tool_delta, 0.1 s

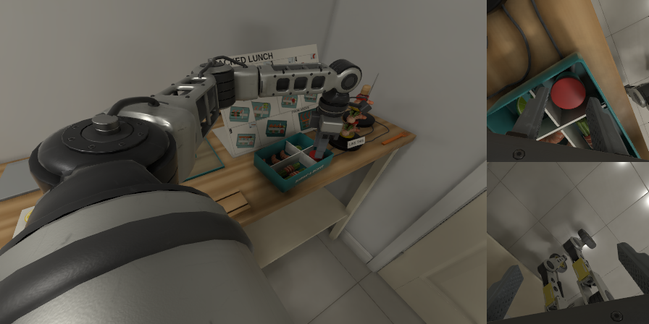R 391 157 -175, 0 100 0, 1 0 -100, 110. L 224 363 454, 0 100 0, -19 0 -98, 44. Base. Head 59 43. Camera 425, 0 68 74, 100 0 0

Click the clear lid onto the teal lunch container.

R500500500 L474509465500500495500 B500500500
